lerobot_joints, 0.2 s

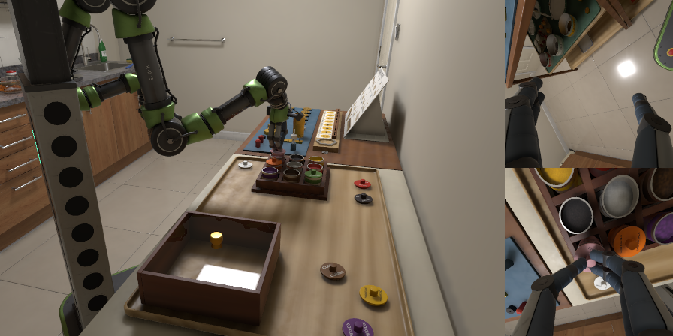R joints 14 2 116 25 -87 145, 505 -277 98, 0 0 -100, -89 -46 0, 3, tips 0 -10 145, 12 10 147, -12 9 146. L joints -1 -35 139 0 -109 1, 308 218 56, 57 0 -82, -82 0 -57, 126, tips 0 75 145, 12 -74 147, -12 -74 147. Torso joints 642. Base. Camera -215 -1165 510, 52 76 -40, 82 -57 1
{"right_j1.pos": 13.6, "right_j2.pos": 2.4, "right_j3.pos": 116.2, "right_j4.pos": 24.7, "right_j5.pos": -86.6, "right_j6.pos": 144.9, "right_grip.pos": 2, "right_thumb_x.pos": 0.0, "right_thumb_y.pos": -10.5, "right_thumb_z.pos": 145.0, "right_index_x.pos": 11.5, "right_index_y.pos": 9.9, "right_index_z.pos": 146.7, "right_middle_x.pos": -11.5, "right_middle_y.pos": 9.2, "right_middle_z.pos": 146.4, "left_j1.pos": -0.8, "left_j2.pos": -34.7, "left_j3.pos": 138.7, "left_j4.pos": 0.0, "left_j5.pos": -109.4, "left_j6.pos": 0.6, "left_grip.pos": 100, "left_thumb_x.pos": 0.0, "left_thumb_y.pos": 75.2, "left_thumb_z.pos": 145.4, "left_index_x.pos": 11.5, "left_index_y.pos": -74.1, "left_index_z.pos": 146.5, "left_middle_x.pos": -11.5, "left_middle_y.pos": -74.1, "left_middle_z.pos": 146.5, "t1.pos": 642.3, "forward.pos": 0.0, "left.pos": 0.0, "turn_left.pos": 0.0}

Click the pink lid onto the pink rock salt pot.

{"right_j1.pos": 13.6, "right_j2.pos": 1.7, "right_j3.pos": 114.6, "right_j4.pos": 24.8, "right_j5.pos": -84.3, "right_j6.pos": 143.9, "right_grip.pos": 0, "right_thumb_x.pos": 0.0, "right_thumb_y.pos": -2.9, "right_thumb_z.pos": 141.2, "right_index_x.pos": 11.5, "right_index_y.pos": 1.2, "right_index_z.pos": 142.9, "right_middle_x.pos": -11.5, "right_middle_y.pos": 5.0, "right_middle_z.pos": 144.9, "left_j1.pos": -0.8, "left_j2.pos": -34.7, "left_j3.pos": 138.7, "left_j4.pos": 0.0, "left_j5.pos": -109.4, "left_j6.pos": 0.6, "left_grip.pos": 100, "left_thumb_x.pos": 0.0, "left_thumb_y.pos": 75.2, "left_thumb_z.pos": 145.4, "left_index_x.pos": 11.5, "left_index_y.pos": -74.1, "left_index_z.pos": 146.5, "left_middle_x.pos": -11.5, "left_middle_y.pos": -74.1, "left_middle_z.pos": 146.5, "t1.pos": 642.3, "forward.pos": 0.0, "left.pos": -0.1, "turn_left.pos": 0.0}
